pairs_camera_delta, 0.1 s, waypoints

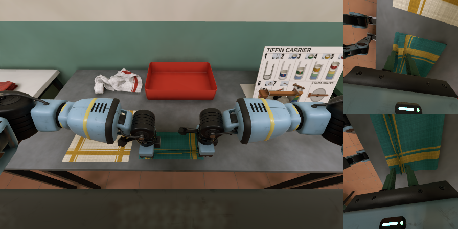R 121 156 567, 0 62 78, 0 -78 62, 28. L -89 159 565, -1 61 79, 1 -79 61, 28. Base. Head 0 52. Camera 562, 0 -62 -79

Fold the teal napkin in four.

R: position x=+0 y=+0 z=-1 rotation rx=+0.1 ry=-0.1 rz=+0.4 grip=-10 | L: position x=+0 y=+0 z=-1 rotation rx=-0.3 ry=+0.5 rz=-0.2 grip=-10 | base forward=+0 left=+0 turn_left=+0.0 | head pan=+0.5 tilt=-0.1
